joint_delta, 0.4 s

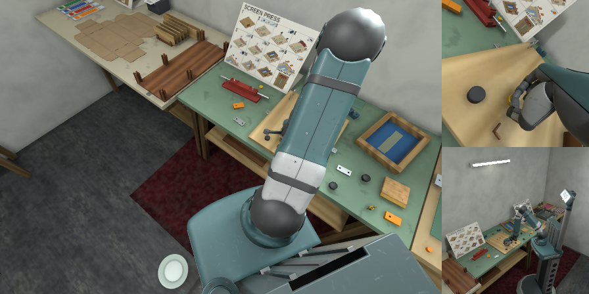R joints 44 39 137 -33 0, 362 -267 3, 2 -2 -100, 71 -70 2, 0, tips 17 40 105, 19 51 106, 7 44 67. Torso joints 695. Base. Camera -17 177 763, 48 -19 -86, -35 -94 1

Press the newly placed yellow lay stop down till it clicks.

R499497499510499500t501502500i500497500m500500498 T499 B500500500
